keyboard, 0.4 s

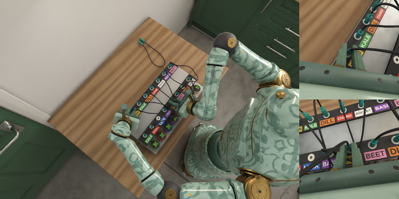R 163 926 308, -57 70 44, 61 1 79, 13. L -40 928 259, 20 70 68, 96 1 -29, 12. Base. Camera 1030, 5 95 32, 100 -5 0

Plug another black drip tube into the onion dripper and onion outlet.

R> f2 k1 x13 L> a1 f3 w1 x12
